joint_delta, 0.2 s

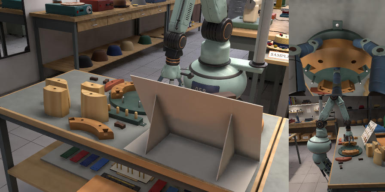R joints 12 21 135 -5 17 22, 321 -83 64, 0 -5 -100, 87 -49 3, 69, tips 0 -42 146, 37 26 147, -36 21 149. Torso joints 290. Base. Camera 1464 436 591, -80 -45 -39, -50 87 2

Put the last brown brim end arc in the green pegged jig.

R499508500496492505486t500511498i487496498m518489495 B500500500
